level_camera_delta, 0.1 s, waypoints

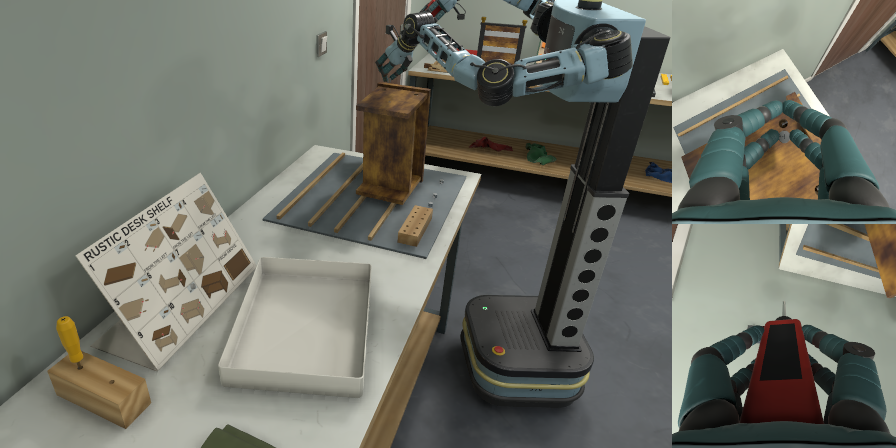R 315 354 2014, -74 67 9, -11 0 -99, 35, tips 19 -27 129, 19 24 129, -19 25 130, -19 -24 130. L 165 459 1706, -33 77 54, 82 -5 57, 0, tips 19 5 131, 19 -8 130, -19 -13 130, -19 14 131. Base. Camera 869, 0 52 86, 100 -1 0

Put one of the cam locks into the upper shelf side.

R500500500500500500485t500531486i501455470m501456474r501544472 L495510510500500500500t500498499i500504499m500504498r500496499 B500500500
